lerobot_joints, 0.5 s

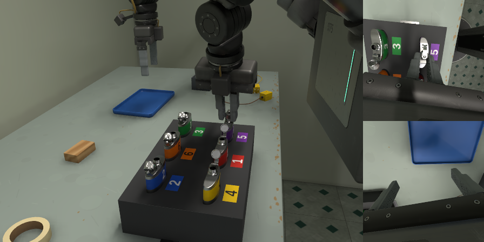R joints 129 28 -128 91 -72 33 147, 563 -288 154, 0 0 -100, 0 -100 0, 110. L joints 129 9 -106 130 -43 17 113, 331 -3 127, -6 -25 -97, -96 26 -1, 15. Torso joints 566. Camera 337 614 396, 14 -90 -42, -99 -13 -4
{"right_j1.pos": 128.5, "right_j2.pos": 27.8, "right_j3.pos": -128.2, "right_j4.pos": 91.0, "right_j5.pos": -71.6, "right_j6.pos": 33.2, "right_j7.pos": 147.1, "right_grip.pos": 100, "left_j1.pos": 128.6, "left_j2.pos": 8.6, "left_j3.pos": -106.2, "left_j4.pos": 130.3, "left_j5.pos": -42.5, "left_j6.pos": 17.2, "left_j7.pos": 112.6, "left_grip.pos": 13, "t1.pos": 565.9}

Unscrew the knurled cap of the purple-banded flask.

{"right_j1.pos": 128.5, "right_j2.pos": 27.5, "right_j3.pos": -128.2, "right_j4.pos": 90.7, "right_j5.pos": -71.7, "right_j6.pos": 33.3, "right_j7.pos": 147.1, "right_grip.pos": 100, "left_j1.pos": 134.4, "left_j2.pos": 3.4, "left_j3.pos": -105.5, "left_j4.pos": 136.8, "left_j5.pos": -44.6, "left_j6.pos": 7.1, "left_j7.pos": 165.6, "left_grip.pos": 27, "t1.pos": 565.4}
